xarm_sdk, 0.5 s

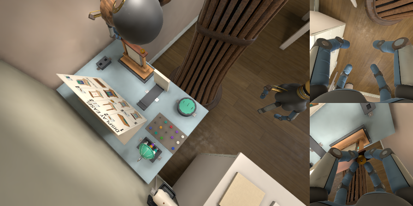R 222 -564 1058, -1 0 -100, -100 10 1, 31, tips 0 -25 179, 25 0 178, 0 25 179, -25 0 179. L 347 307 1014, 0 0 -100, -71 -71 0, 90, tips 0 55 179, 55 0 179, 0 -55 179, -54 0 179. Base. Camera 745 -161 1740, -28 -11 -95, -34 94 -1
right.set_servo_cartesian([221.5, -563.8, 1058.2, 179.6, 0.2, -95.7])
right.set_gripper_position(135)
right.move_thumb(0.0, -25.3, 178.6)
right.move_index(25.0, -0.2, 178.3)
right.move_middle(0.1, 25.2, 178.6)
right.move_ring(-25.2, -0.5, 178.8)
left.set_servo_cartesian([346.7, 307.2, 1013.7, 180.0, -0.1, -44.9])
left.set_gripper_position(391)
left.move_thumb(0.0, 54.8, 178.8)
left.move_index(54.7, 0.0, 178.9)
left.move_middle(0.0, -54.7, 178.9)
left.move_ring(-54.3, 0.0, 179.1)
base.move(0.0, 0.0, 0.0)

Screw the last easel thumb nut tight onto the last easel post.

right.set_servo_cartesian([221.3, -563.3, 1057.7, 179.8, 0.4, -32.9])
right.move_thumb(0.0, -25.5, 178.6)
right.move_index(24.3, -0.3, 178.7)
right.move_middle(0.1, 24.7, 178.5)
right.move_ring(-24.9, -0.5, 178.6)
left.set_servo_cartesian([346.8, 307.5, 1013.6, 180.0, -0.1, -44.9])
left.move_thumb(0.0, 54.7, 178.8)
left.move_index(54.7, 0.0, 179.2)
left.move_middle(0.0, -54.7, 179.2)
left.move_ring(-54.7, 0.0, 179.2)
base.move(-0.1, 0.1, 0.0)
